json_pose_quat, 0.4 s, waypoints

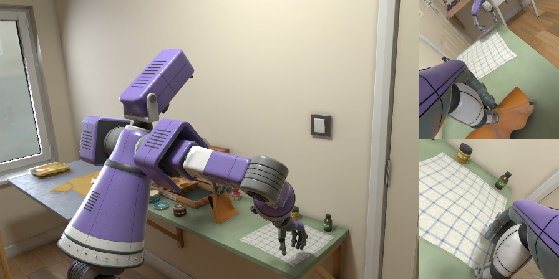R 370 -382 53, 0 0 -100, 100 -7 0, 44, tips 15 17 125, 21 76 125, 4 76 125, -12 77 122. L 471 44 120, 1 0 -100, 0 100 0, 0, tips 16 -38 125, 21 -53 126, 4 -54 126, -13 -47 122. Base. Camera -574 -982 730, 68 69 -24, 70 -71 -6
{"right": {"position": [0.370, -0.382, 0.053], "rotation": [0.000, -0.730, -0.683, 0.000], "gripper": 0.044, "thumb": [0.015, 0.017, 0.125], "index": [0.021, 0.076, 0.125], "middle": [0.004, 0.076, 0.125], "ring": [-0.012, 0.077, 0.122]}, "left": {"position": [0.471, 0.044, 0.120], "rotation": [0.005, -0.001, 1.000, 0.001], "gripper": 0.000, "thumb": [0.016, -0.038, 0.125], "index": [0.021, -0.053, 0.126], "middle": [0.004, -0.054, 0.126], "ring": [-0.013, -0.047, 0.122]}, "base": [0.000, 0.000, 0.000]}

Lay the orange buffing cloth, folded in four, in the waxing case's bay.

{"right": {"position": [0.370, -0.382, 0.052], "index": [0.021, 0.076, 0.126], "middle": [0.004, 0.076, 0.126]}, "left": {"position": [0.537, 0.157, 0.117], "rotation": [0.000, -0.002, 1.000, -0.003], "thumb": [0.016, -0.053, 0.120], "index": [0.020, -0.043, 0.122], "middle": [0.005, -0.048, 0.124], "ring": [-0.013, -0.048, 0.122]}}
